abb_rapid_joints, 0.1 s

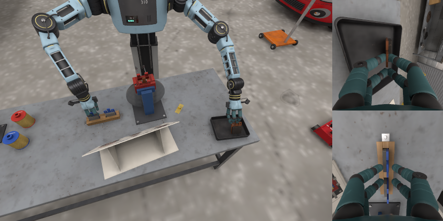R joints 90 49 -124 83 -85 56 22, 500 -315 91, 0 0 -100, -98 -17 0, 17, tips 19 -17 131, 19 17 131, -19 17 131, -19 -17 131. L joints 56 51 -84 44 -76 21 -18, 634 504 69, 65 2 -76, 76 2 65, 0, tips 19 6 130, 19 -8 131, -19 -4 130, -19 5 130. Torso joints 767. Base. Camera 1059 50 883, -55 6 -83, 10 99 1
T_ROB_R: MoveAbsJ [90.1,49.1,-124.2,82.9,-85.2,56.1,22.3], vmax, fine, tool0;
T_ROB_R: g_MoveTo 17.4;
T_ROB_R: Set_thumb [18.6,-16.8,131.1];
T_ROB_R: Set_index [18.6,16.8,131.1];
T_ROB_R: Set_middle [-18.6,16.8,131.1];
T_ROB_R: Set_ring [-18.6,-16.8,131.1];
T_ROB_L: MoveAbsJ [55.9,51.3,-84.0,43.9,-76.0,20.7,-17.9], vmax, fine, tool0;
T_ROB_L: g_MoveTo 0.0;
T_ROB_L: Set_thumb [18.6,5.7,130.0];
T_ROB_L: Set_index [18.6,-8.2,130.5];
T_ROB_L: Set_middle [-18.6,-4.3,129.6];
T_ROB_L: Set_ring [-18.6,4.8,129.6];
Set_torso [766.7];
Set_base [0.0,0.0,0.0];

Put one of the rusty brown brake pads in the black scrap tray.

T_ROB_R: MoveAbsJ [90.0,49.0,-124.2,82.7,-85.2,55.9,22.2], vmax, fine, tool0;
T_ROB_R: Set_thumb [18.6,-17.1,130.3];
T_ROB_L: MoveAbsJ [54.1,52.2,-84.0,45.3,-75.7,19.1,-18.0], vmax, fine, tool0;
T_ROB_L: g_MoveTo 0.6;
T_ROB_L: Set_thumb [18.6,-17.3,116.0];
T_ROB_L: Set_index [18.6,27.8,103.5];
T_ROB_L: Set_middle [-18.6,26.7,104.6];
T_ROB_L: Set_ring [-18.6,-27.2,104.5];
Set_base [0.0,-0.1,0.0];
